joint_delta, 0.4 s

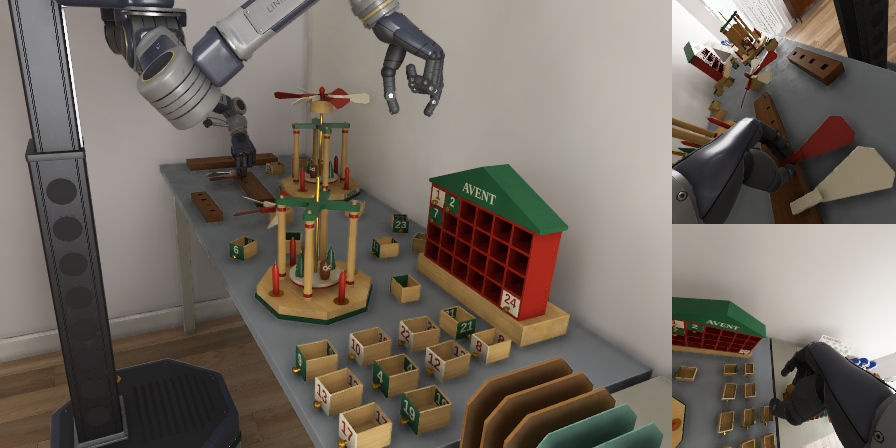R joints 89 84 -49 76 65 -91 6, 404 -622 443, 0 0 -100, 86 -50 0, 22, tips 15 21 124, 15 73 126, 7 43 74, -10 40 66, -21 39 59. L joints 65 60 -88 37 102 -86 -126, 423 436 42, 3 0 -100, 6 100 0, 7, tips 15 -36 124, 24 -58 125, 6 -58 124, -10 -40 61, -21 -40 55. Torso joints 648. Base. Camera -63 -1313 568, 41 83 -37, 90 -43 4

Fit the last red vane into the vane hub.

R500500500500500500500501t500500500i501500499m500500500r500500500l500500500 L528518508558494479540493t502488496i499505498m500505498r500499496l500499497 B500500500
